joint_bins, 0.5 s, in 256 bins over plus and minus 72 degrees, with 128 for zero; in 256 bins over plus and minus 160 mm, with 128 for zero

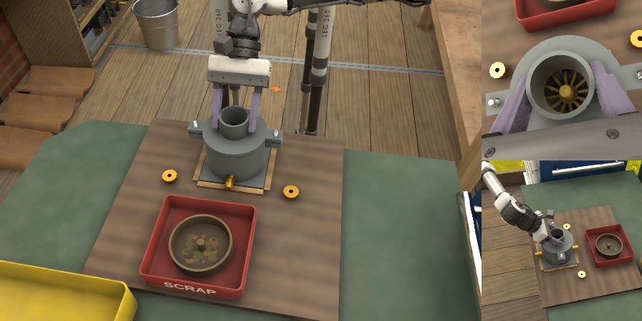R joints -67 107 72 142 107 76 -78, 665 -61 130, 67 -8 -74, -11 -99 0, 58. Torso joints 501. Camera 1198 7 665, -64 -7 -77, -7 100 -3

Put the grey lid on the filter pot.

128 128 129 128 129 128 128 176 128
